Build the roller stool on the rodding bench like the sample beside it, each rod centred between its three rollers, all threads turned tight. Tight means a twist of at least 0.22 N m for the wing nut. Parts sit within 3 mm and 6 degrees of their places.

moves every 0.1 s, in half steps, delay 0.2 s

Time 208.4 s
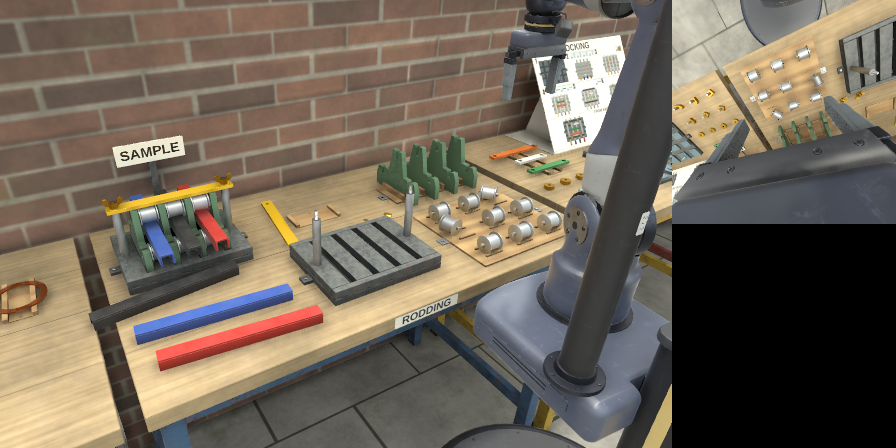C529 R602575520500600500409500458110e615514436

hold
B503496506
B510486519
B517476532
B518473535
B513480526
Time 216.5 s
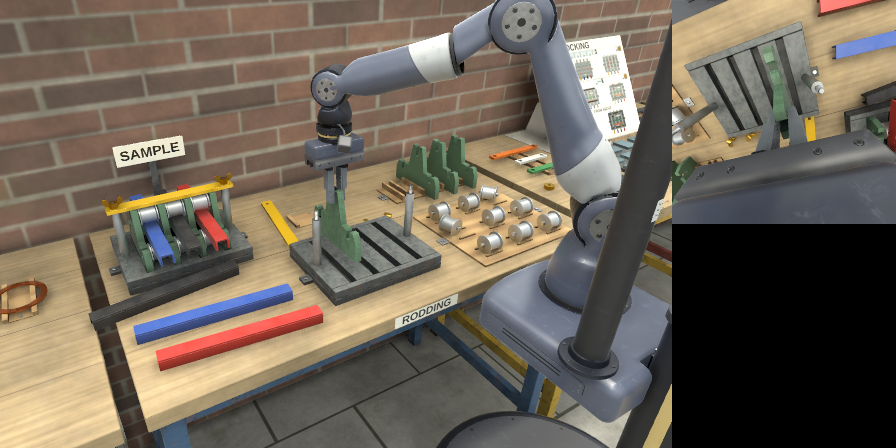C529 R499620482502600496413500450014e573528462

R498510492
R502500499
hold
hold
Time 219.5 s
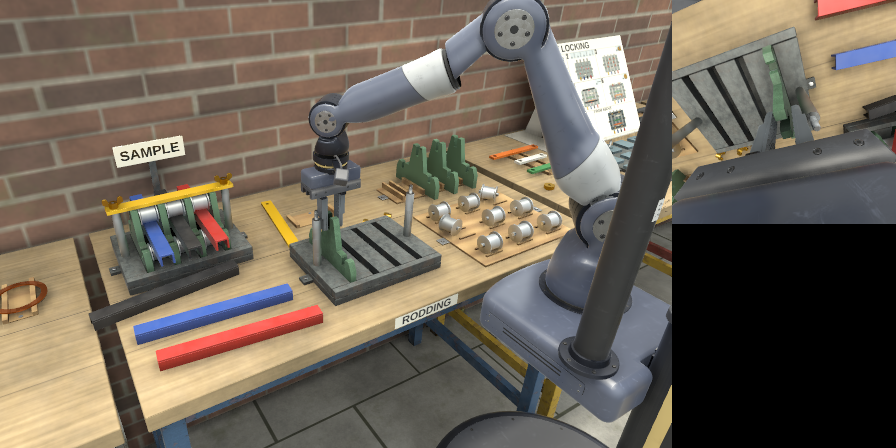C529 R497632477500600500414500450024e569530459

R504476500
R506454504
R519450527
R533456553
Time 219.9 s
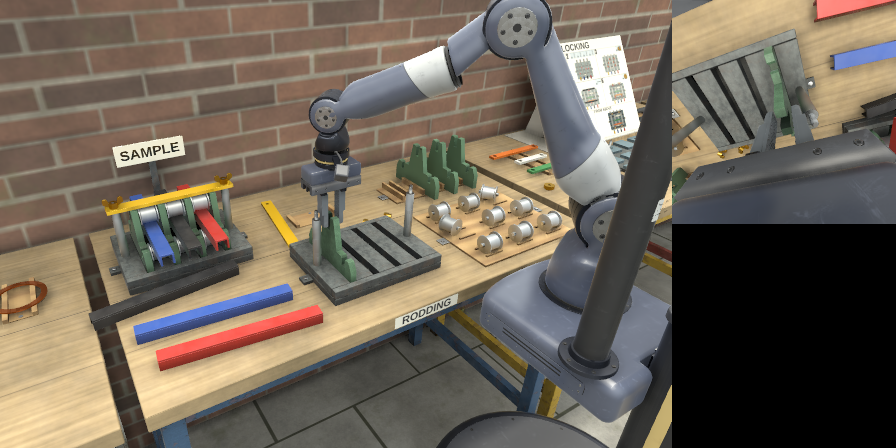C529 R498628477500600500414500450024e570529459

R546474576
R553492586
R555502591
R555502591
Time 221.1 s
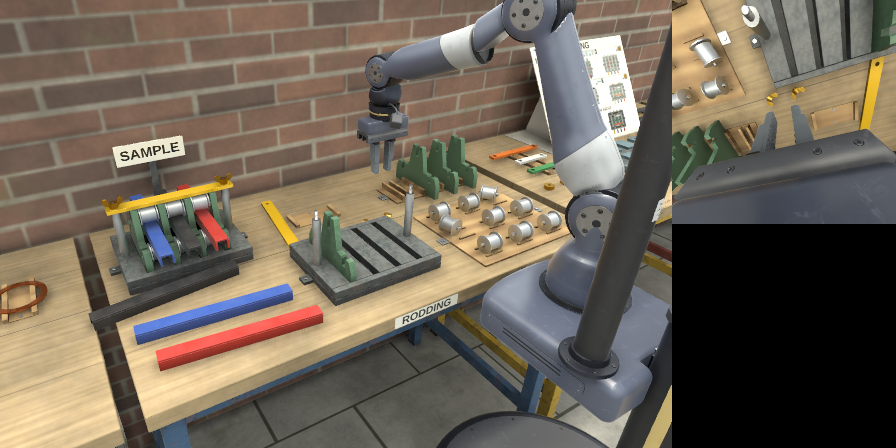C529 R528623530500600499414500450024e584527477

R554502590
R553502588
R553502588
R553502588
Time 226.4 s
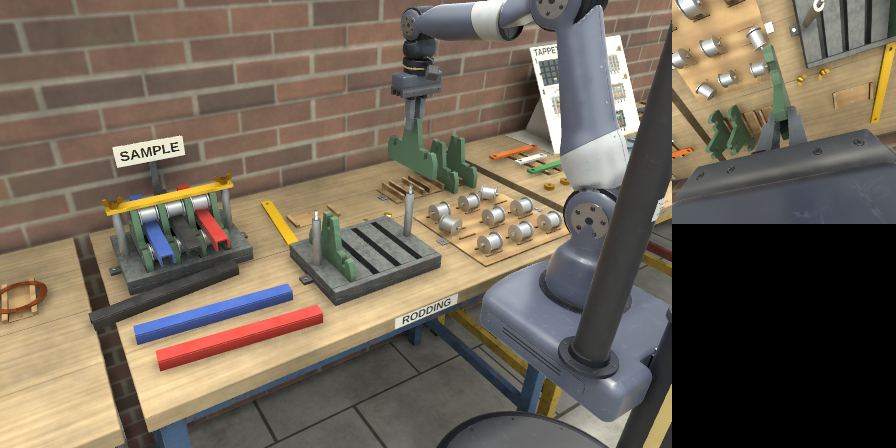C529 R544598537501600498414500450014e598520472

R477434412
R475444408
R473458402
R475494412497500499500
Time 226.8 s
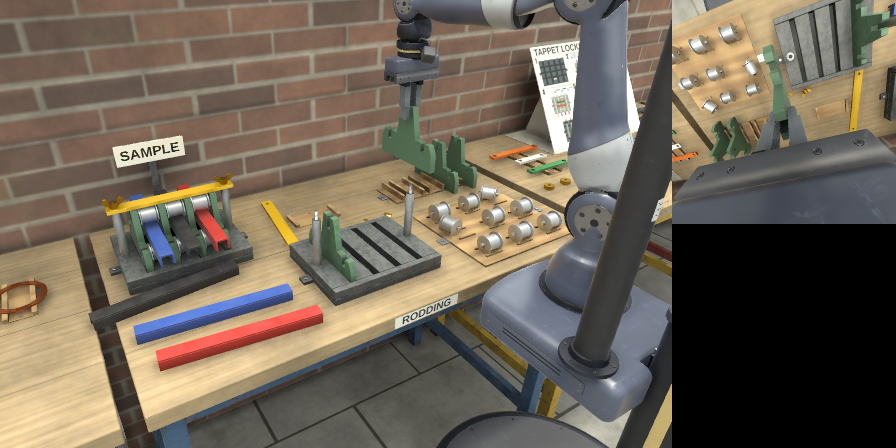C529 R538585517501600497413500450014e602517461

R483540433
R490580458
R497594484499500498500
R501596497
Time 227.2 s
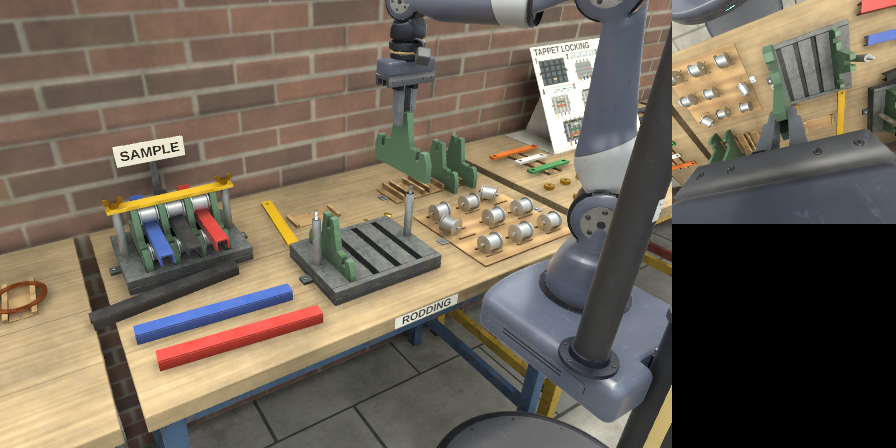C529 R533590500502600496413500450014e603516457

R501592502497500497500
R503580501
R503562501
R503542501
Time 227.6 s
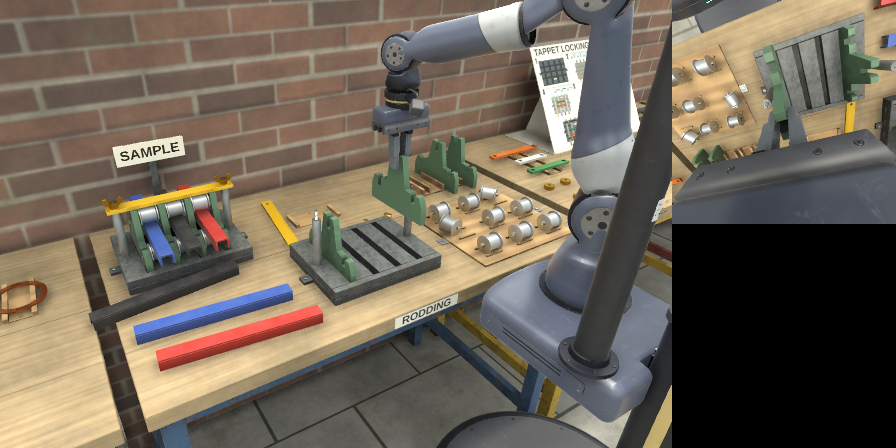C529 R533610498502600496413500450014e598517460

R502530499
R502518499
hold
hold
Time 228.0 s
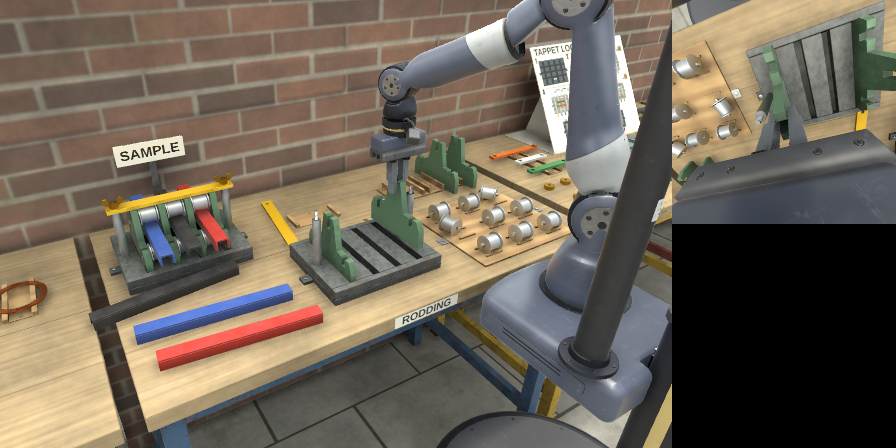C529 R533623499503600495414500450014e593519463

hold
R504490500
hold
R504496500
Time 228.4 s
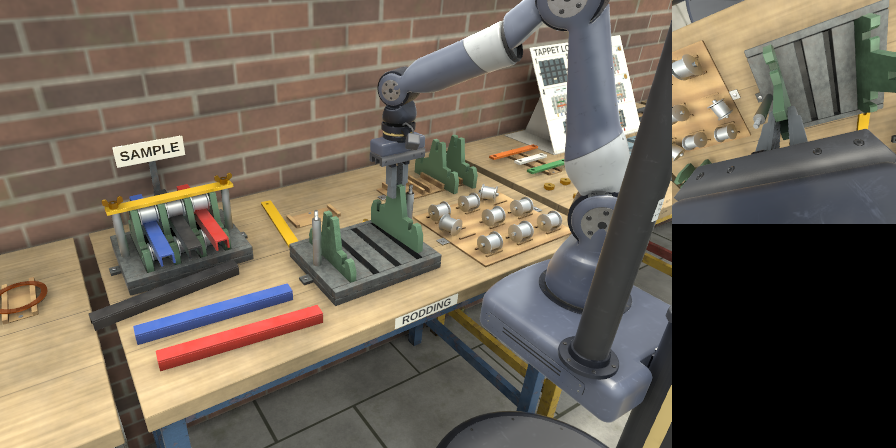C529 R533624498503600495414500450014e592520464

R504500500
R505502502499500498500
R503502501
R500502504
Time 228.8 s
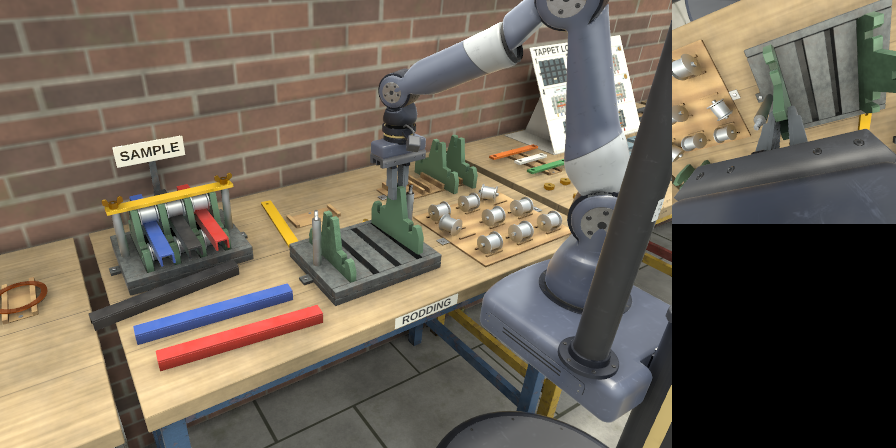C529 R533626499503600495414500450014e592520464

R500504504
R501504502503500501500
R505506496506500504500
R506506493507500506500
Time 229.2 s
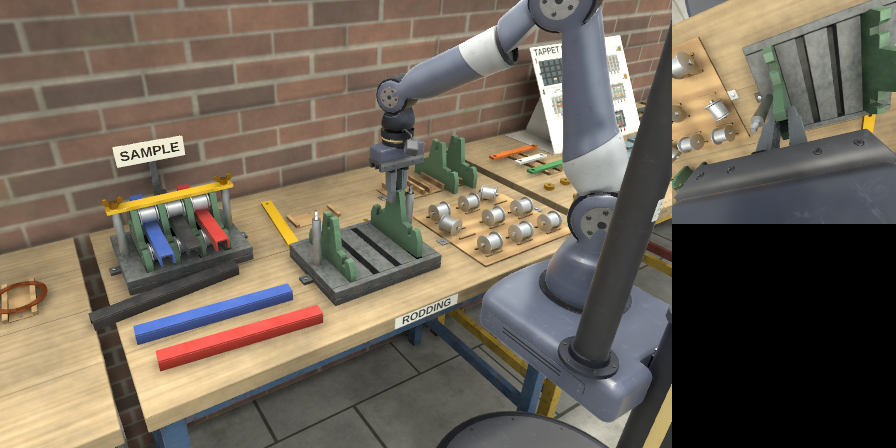C529 R533629499504600495414501450014e590521465

R506506493506500504500
R506500495
hold
R504492498500500500500
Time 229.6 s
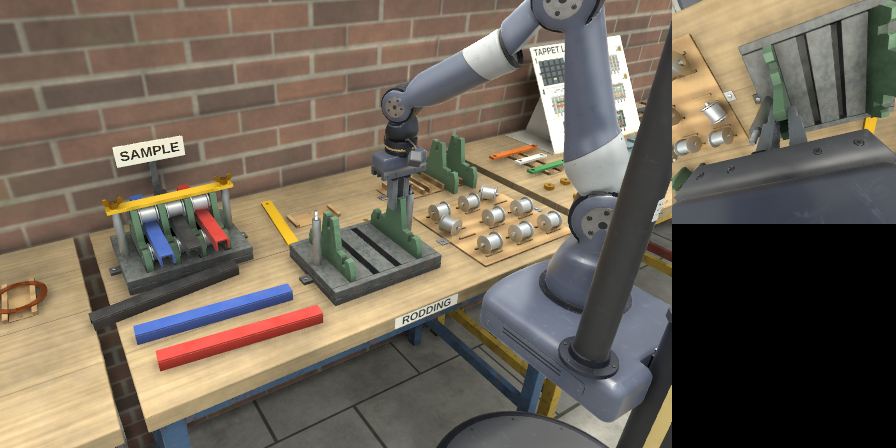C529 R533632498501600500414501450014e591520464

hold
R502498499500500500510
hold
hold
hold
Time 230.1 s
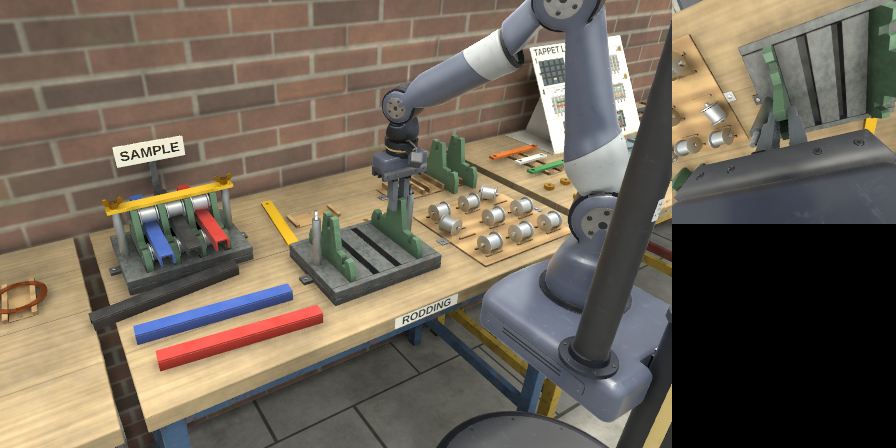C529 R533632498501600500414501450017e591520464

R504498500
R504476500
R503450501
R503424503
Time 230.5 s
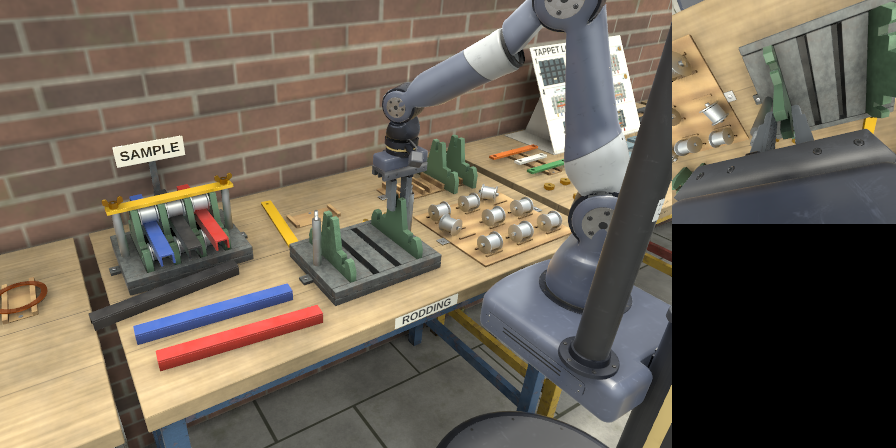C529 R534631498501600500414501450024e591520464

R509414509
R522436543
R535470576
R541494594
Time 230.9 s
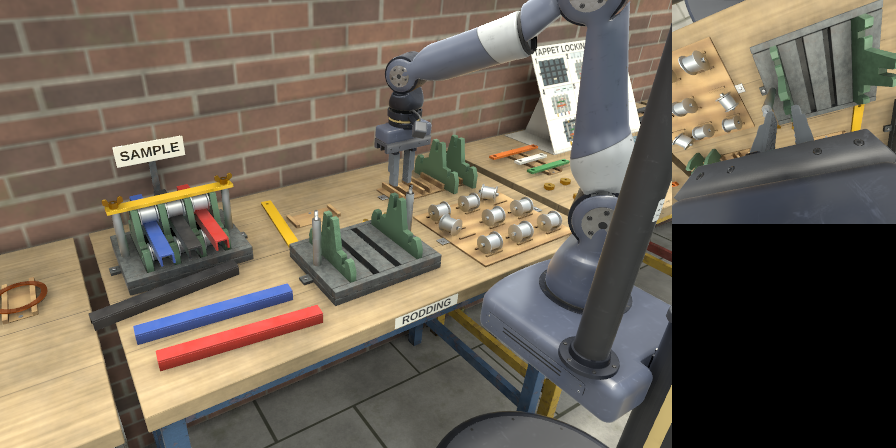C529 R535615500500600500414500450024e598517460

R542504597
R543508599
R542508597
R542508597
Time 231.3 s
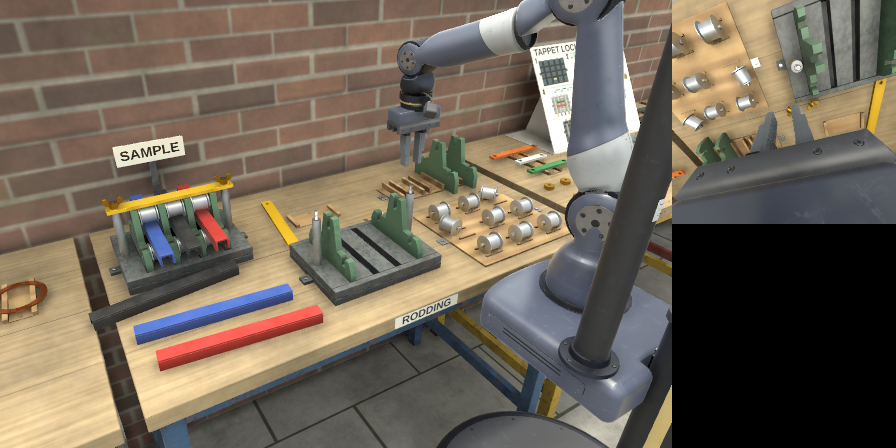C529 R543614521501600499414500450024e599518466

R542508597
R542508597
R544506596
R544506596
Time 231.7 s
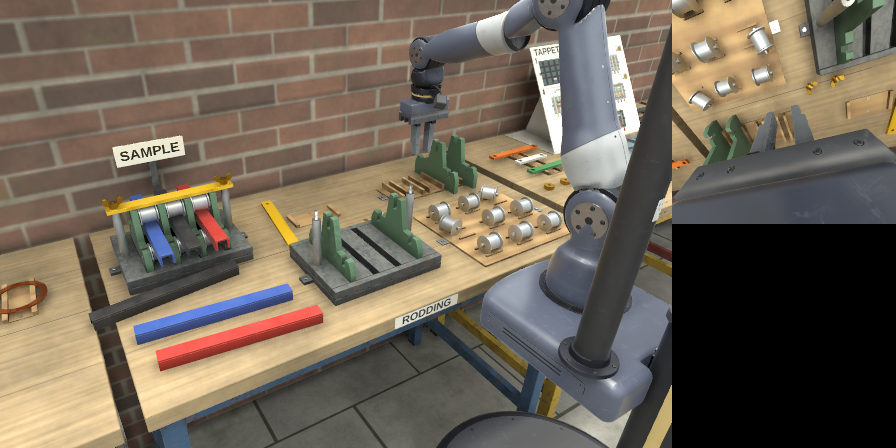C529 R552616542501600499414500450024e597522477

R542508597
R541508595
R541506595
R541506594
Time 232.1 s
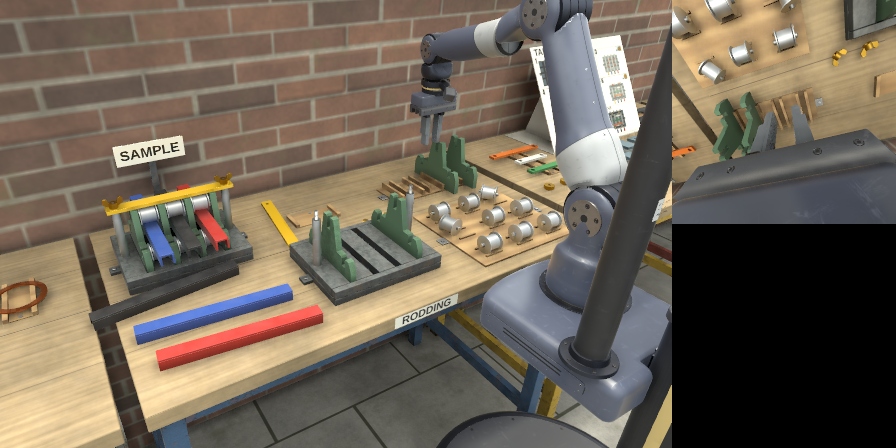C529 R561618564501600499414500450024e597529491

R540508587
R533508573
R525508555
R515516533
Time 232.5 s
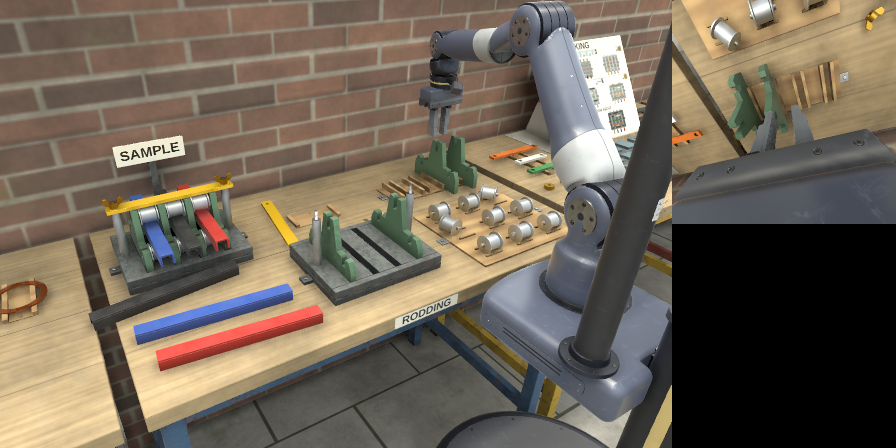C529 R569620584501600499414500450024e598539505

R510522517
R504516505
hold
hold
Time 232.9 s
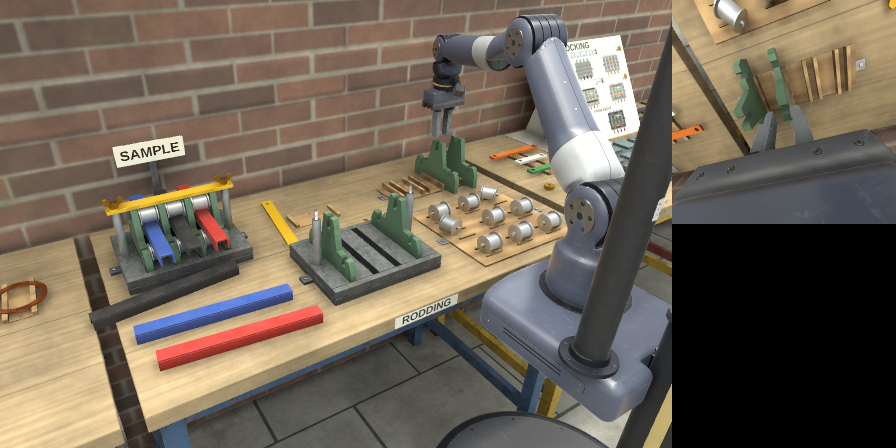C529 R572624591501600499414500450024e598546512

hold
R499516498501500502510
R499534498
R500538500
R500532500
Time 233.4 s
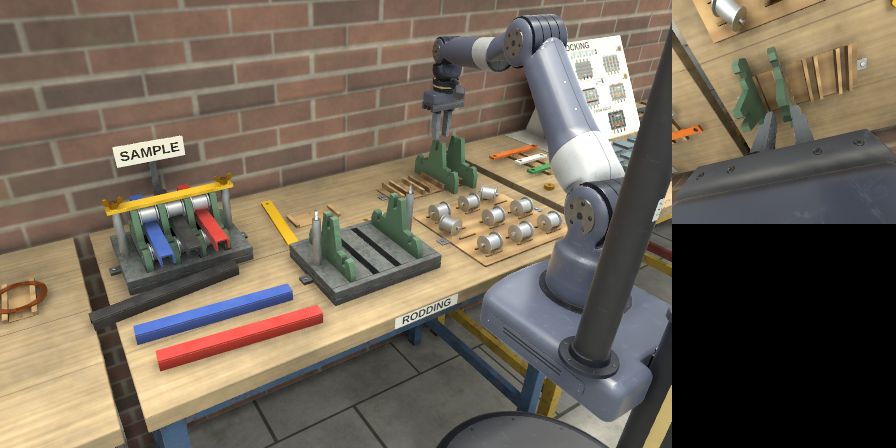C529 R572627591500600500414500450032e598546513

R501526497
R501520497502500499500
hold
hold
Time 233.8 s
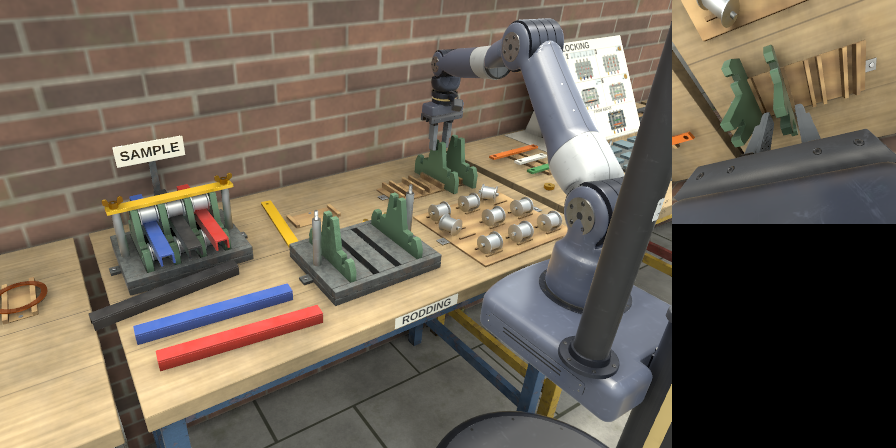C529 R572634591500600500414500450034e598548514

R502498499
hold
R502498499500500500466
hold
hold
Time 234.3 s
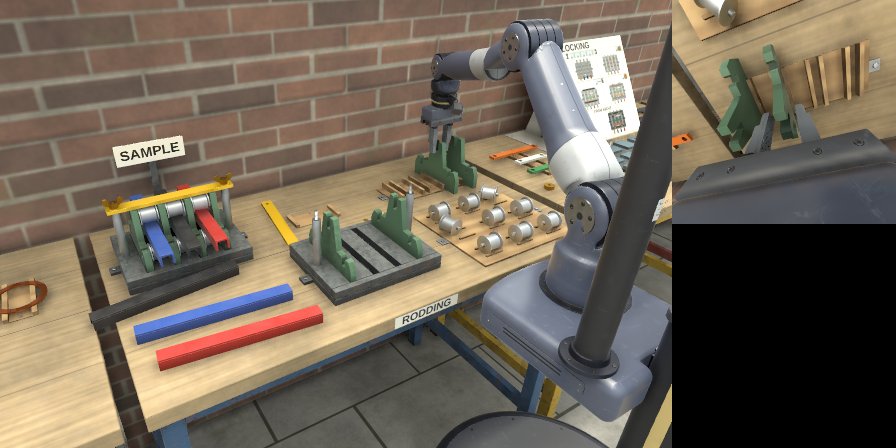C529 R572635591500600500414500450034e597548514

hold
hold
hold
R501496497
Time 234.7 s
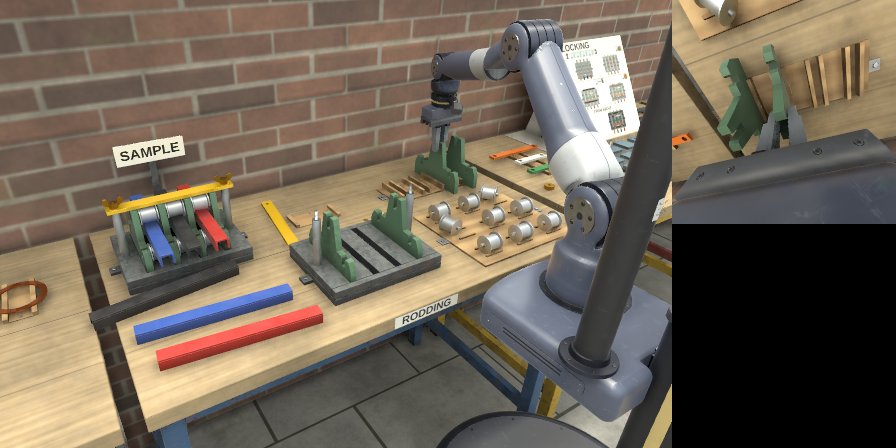C529 R572635591500600500414500450014e597548514

R501480497
R500456496
R492426488
R483402473
R470410448501500502500
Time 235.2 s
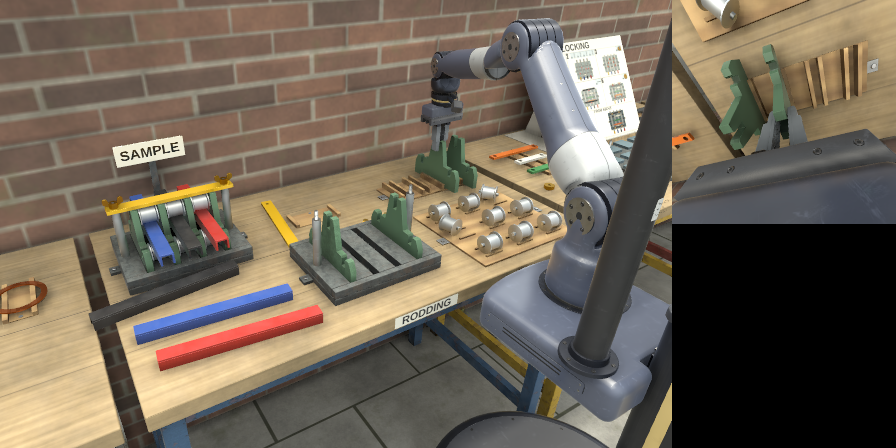C529 R572632591501600499414500450014e598547513

R459428429
R452444414498500501500
R449448413
R449454413498500501500
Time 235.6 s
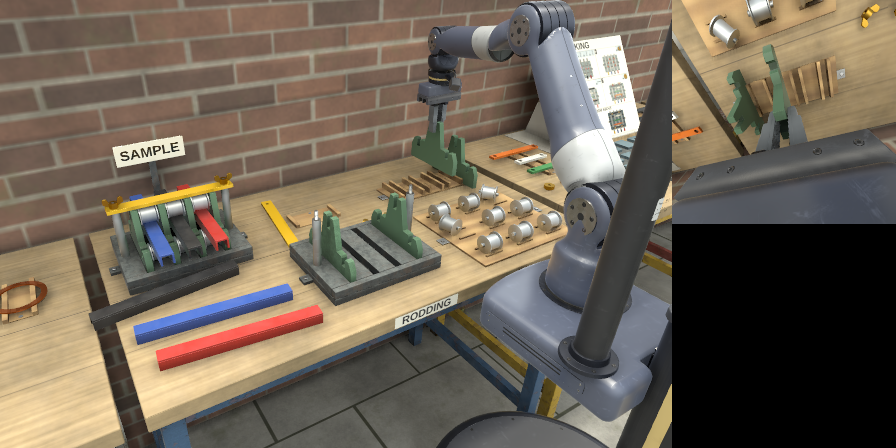C529 R566616580500600500413500450014e597537503

R449454413
R451454412
R452452414497500499500
R452454414
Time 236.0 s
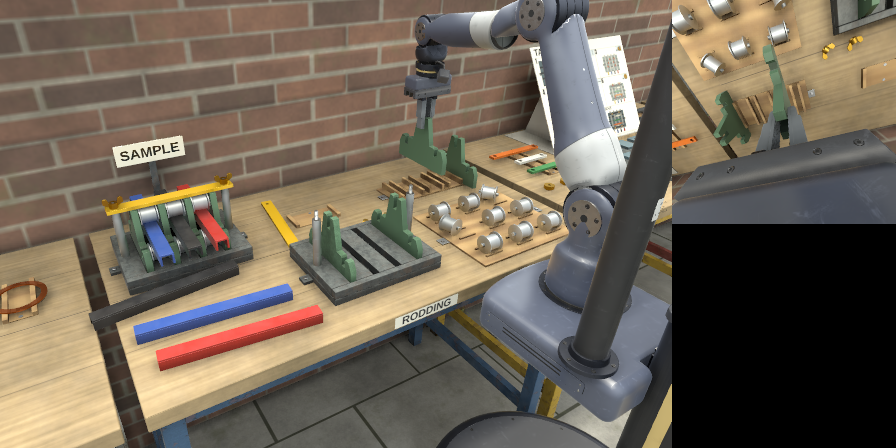C529 R554607561500600499413499450014e596528490

R450454415
R449454413
R449456413498498501500
R451460412
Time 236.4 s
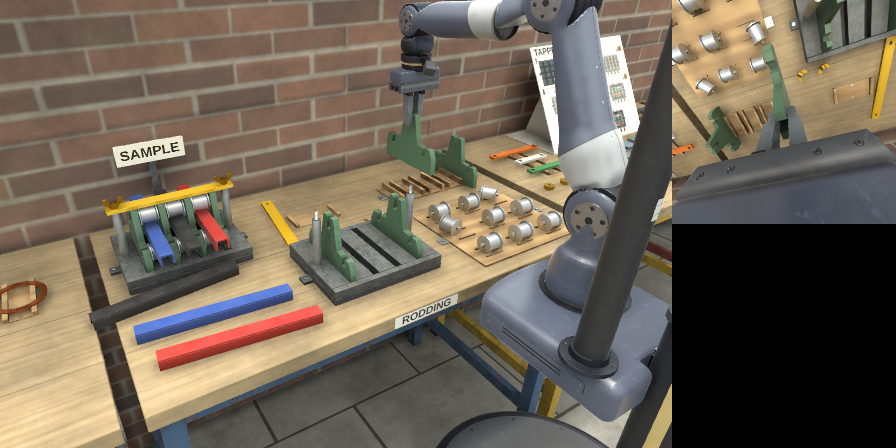C529 R542598540501600498413499450014e595522475

R450462411
R448468411499500498500
R448474410
R448486410498500501500
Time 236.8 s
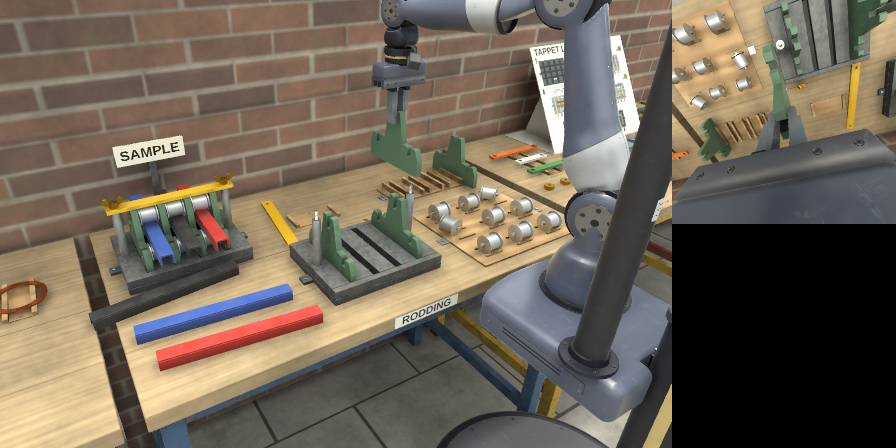C529 R532591523501600497414499450014e595520469

R450498411498500501500
R452516414
R453534421
R461556434497500499500
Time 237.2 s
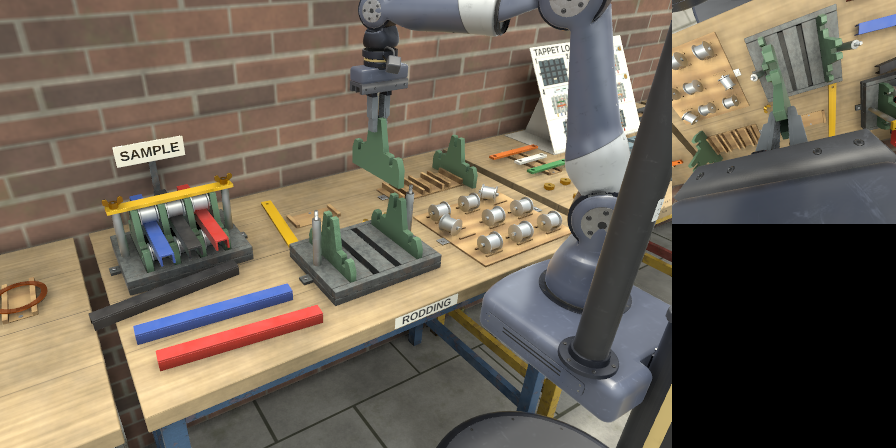C529 R520590503501600497414500450014e592519463

R471572447
R482580464
R488576479499500498500
R495564489
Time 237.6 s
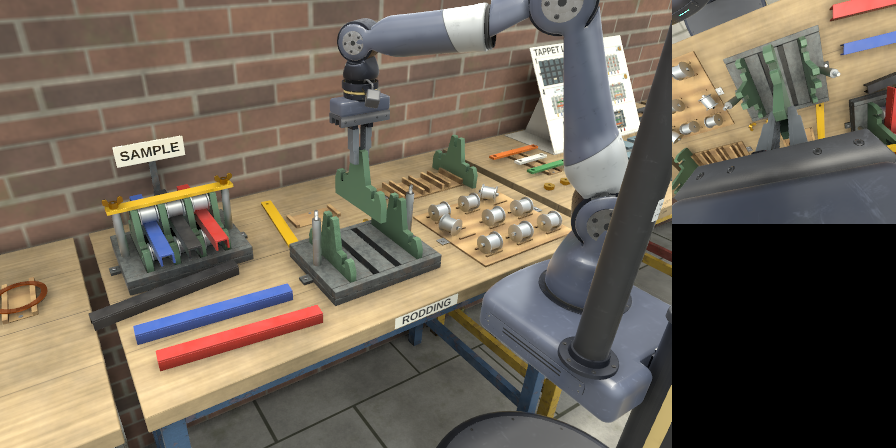C529 R511604488502600496413499450014e586521460

R500550496499500498500
R502536499
R502524499
R502508499
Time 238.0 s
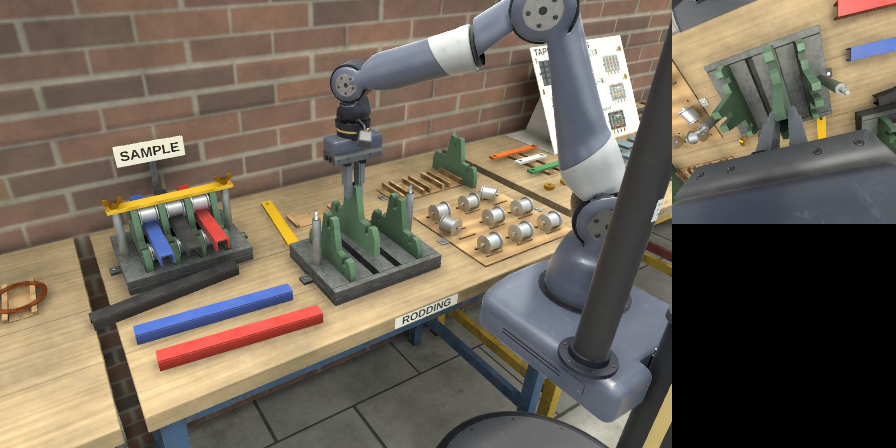C529 R509620485503600496414500450014e580524461

hold
hold
hold
hold
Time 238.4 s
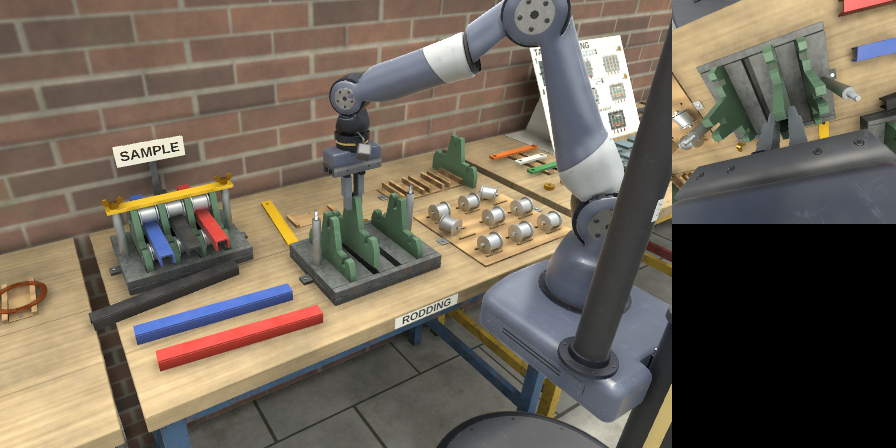C529 R509624485503600496414500450014e578525462

hold
R504490500
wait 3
R502496499
R502500499
R504502498499500498500
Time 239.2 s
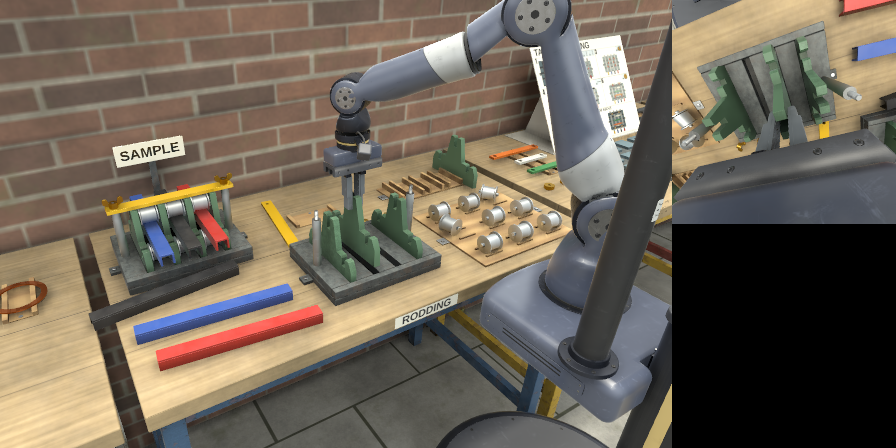C529 R509624485503600496414500450014e578525462

R503502501
R502502504
R500502504
R503504501501500502500
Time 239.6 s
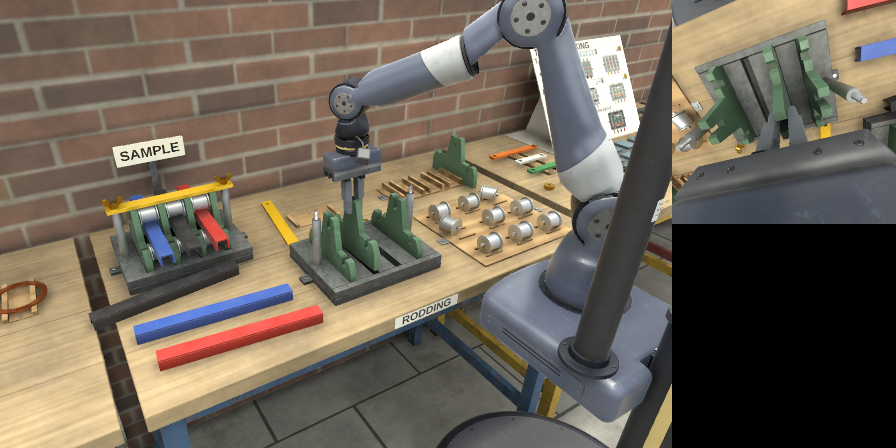C529 R509627485504600496414501450014e577526462

R505506496504500505500
R506506493509500505500
R506504493508500503500
R505500496
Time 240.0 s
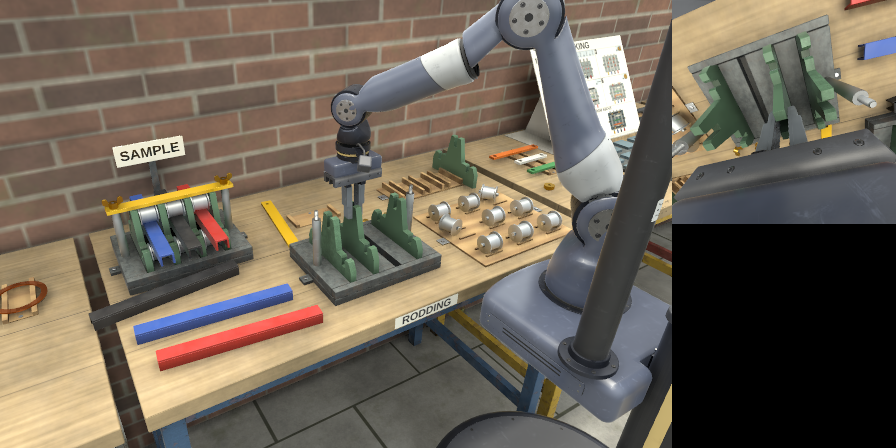C529 R509630485502600498414500450014e576526462

hold
hold
R504498498501500502520
hold
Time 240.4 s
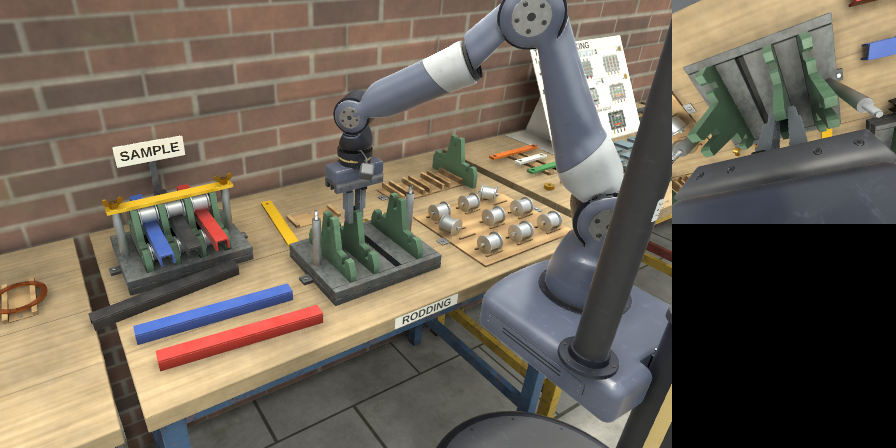C529 R509632484501600500414501450014e577526461

R504498498
hold
R503496501
R503474501
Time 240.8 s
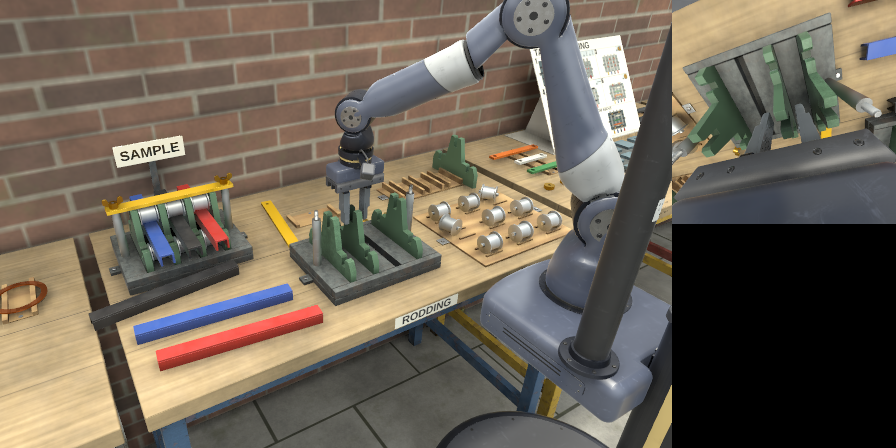C529 R509632484500600501414500450034e577526461

R506450504
R522438523
R538440549
R552462571
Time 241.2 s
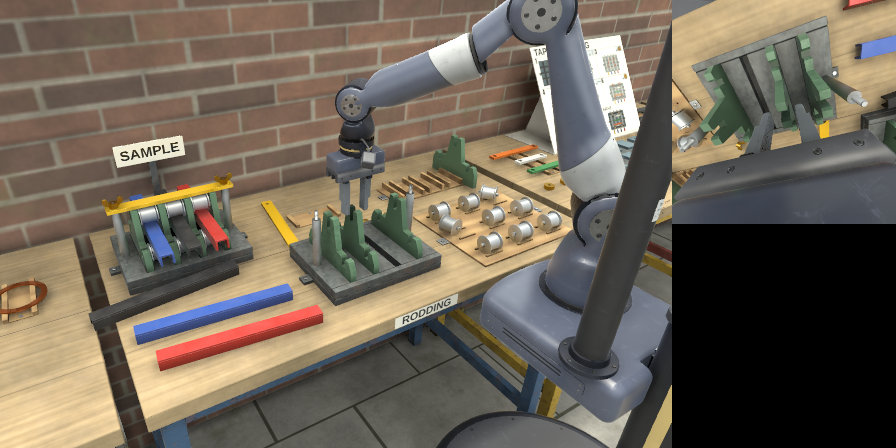C529 R510625485500600501414500450034e580524460

R561486586
R564500592
R564504592
R563504590
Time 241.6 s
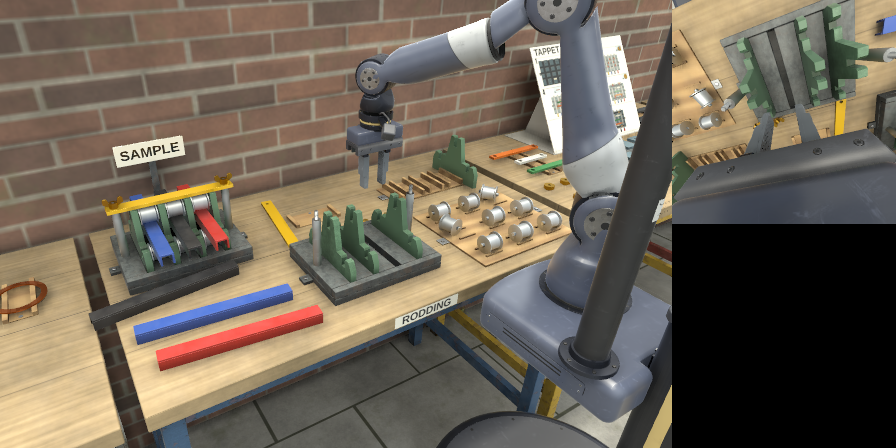C529 R521618501500600500414500450034e588521463

R565504589
R565506589
R563506590
R563504590
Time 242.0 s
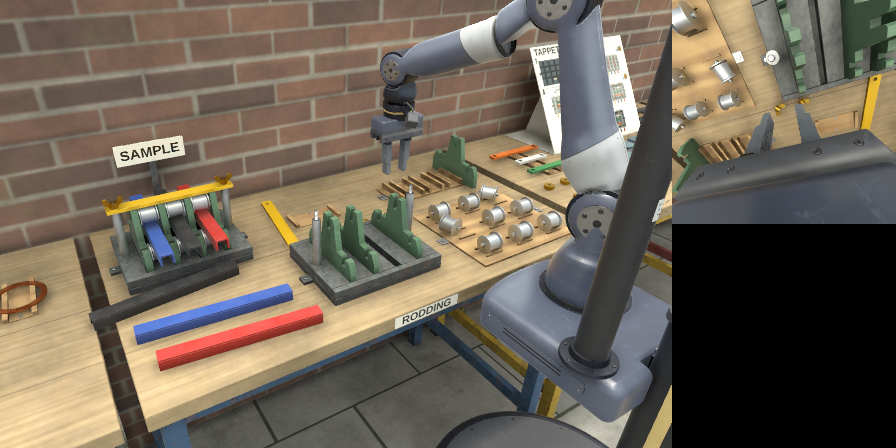C529 R535619521500600500414500450034e592521470

R563504590
R563504590
R563504590
R563504590
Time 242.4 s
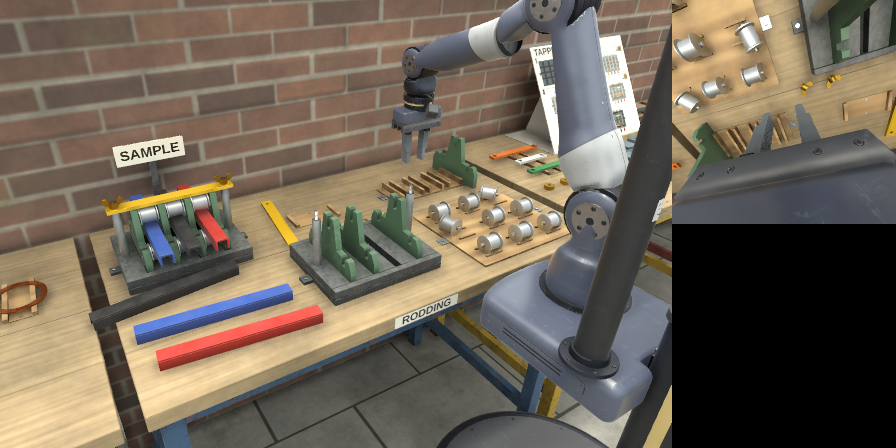C529 R548621541500600500414500450034e594524479

R563504590
R563504590
R563504590
R563504590
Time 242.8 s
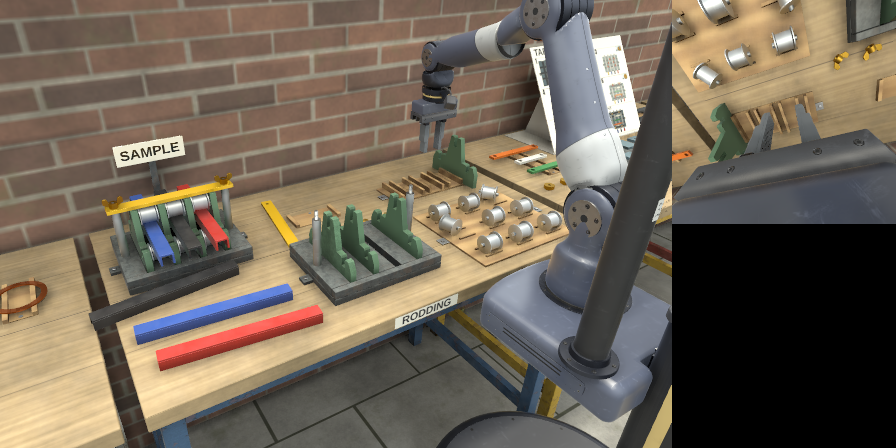C529 R563622564500600500414500450034e598530493

R563504590
R562504588
R559504581
R550504572
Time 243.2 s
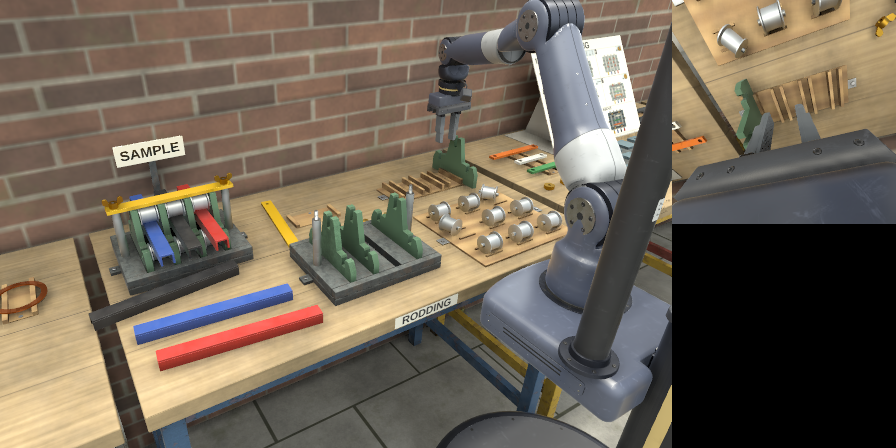C529 R575623582500600500414500450034e600536503

R538502555
R530500541
R525500530
R515500518
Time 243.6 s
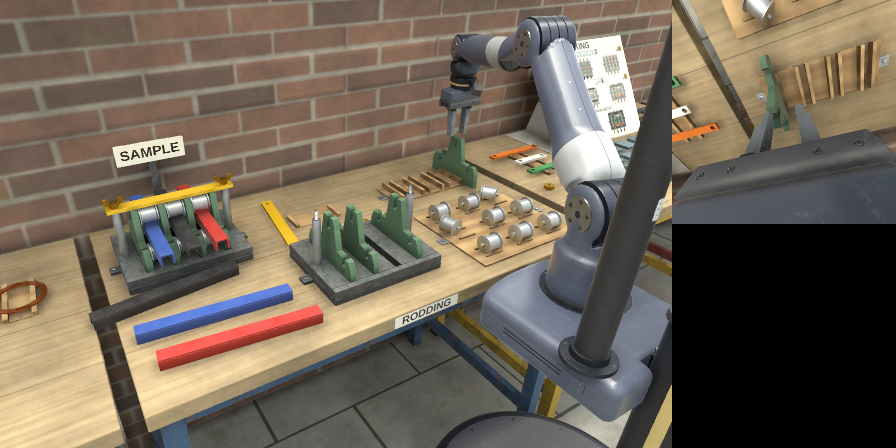C529 R586624598500600500414500450034e604548516

R504500505499500498500
hold
hold
hold
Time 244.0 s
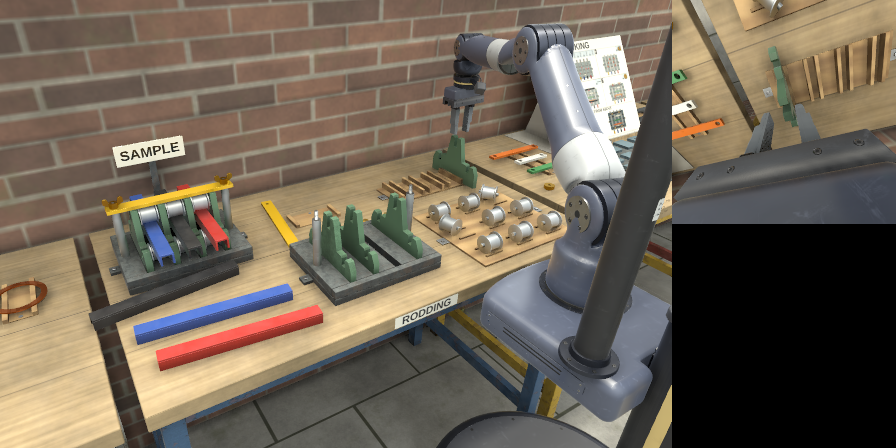C529 R588624600501600499414500450034e605550518

hold
hold
R498498496
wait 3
R501518497
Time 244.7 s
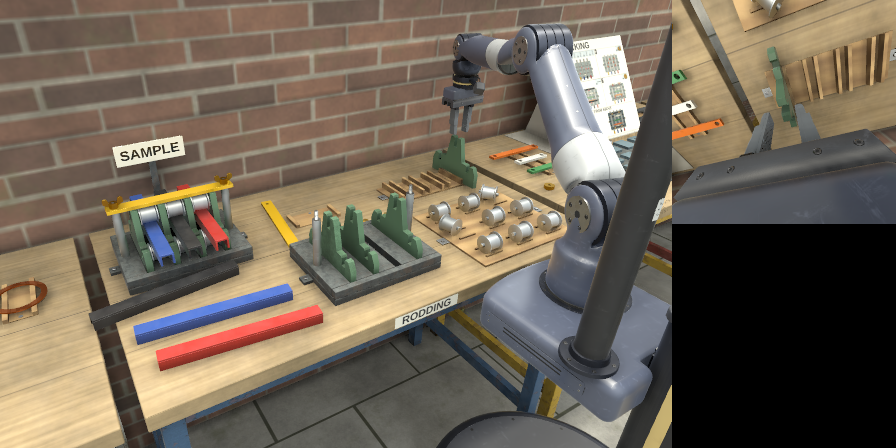C529 R587625600501600499414500450034e605550518

R501536497501500502500
R499538498
R501532497
R501526497
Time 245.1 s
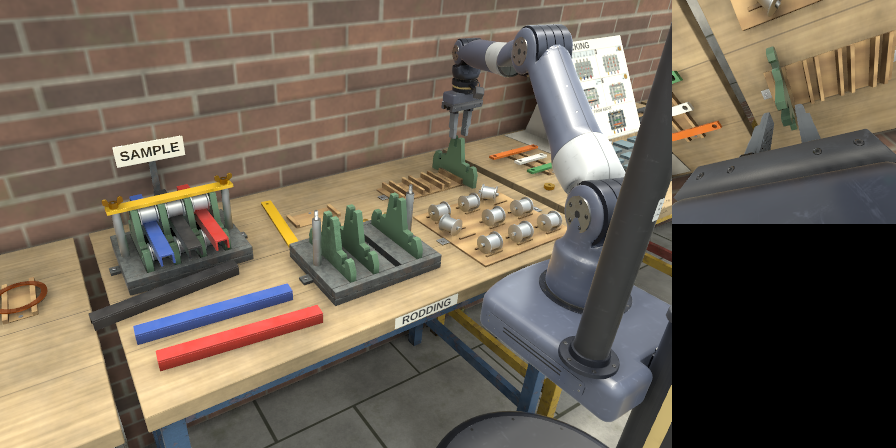C529 R587629600500600500414500450034e605551519

R502518499
R500510500
hold
hold
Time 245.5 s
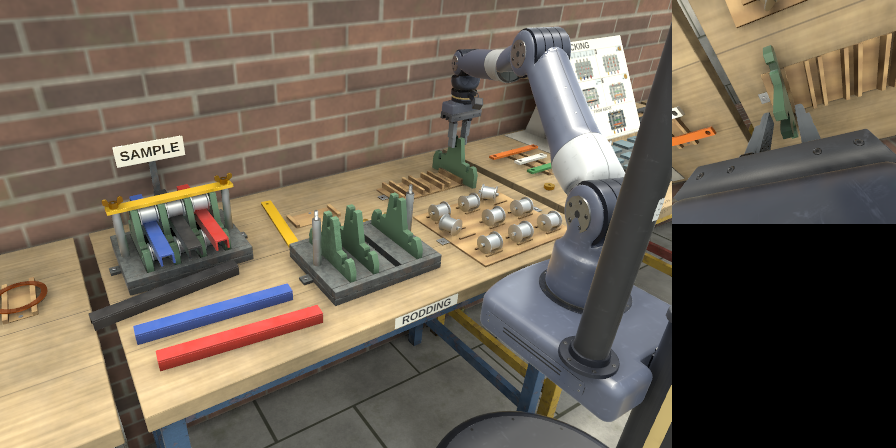C529 R587635600500600500414500450034e604552520

hold
R501498497500500500466
hold
hold
hold
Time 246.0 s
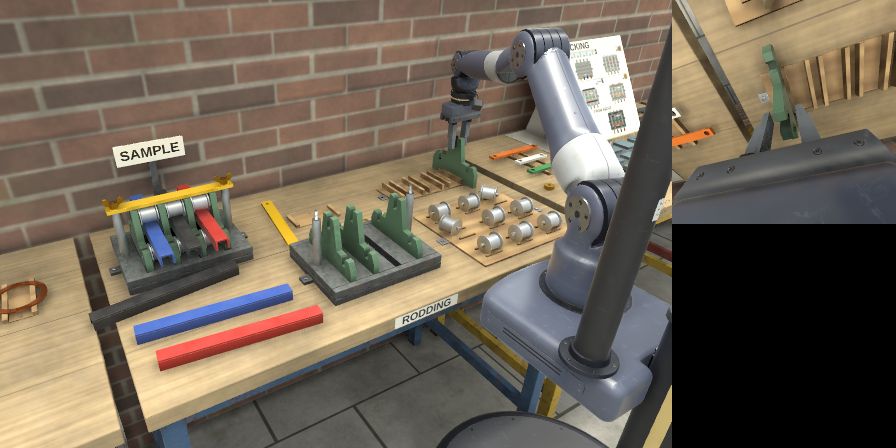C529 R587635600500600500414500450032e604553520

hold
hold
R501486497
R501468497
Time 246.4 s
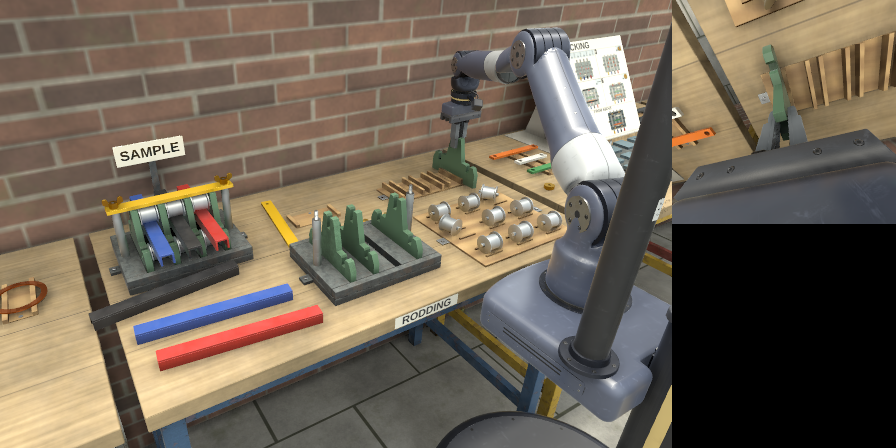C529 R587635600500600500414500450014e604553520

R493446484
R475434461
R459428435
R451432421
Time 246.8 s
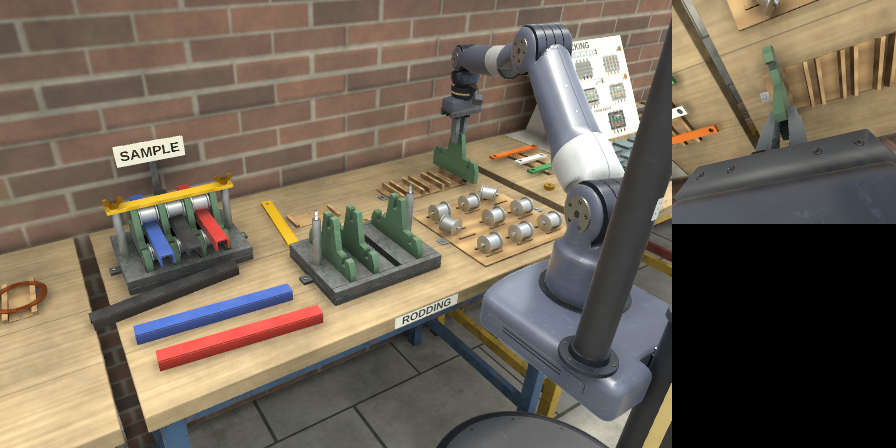C529 R585628596501600500414500450014e604547515

R450442415500500500500
R447450414
R448450416498500501500
R449448418
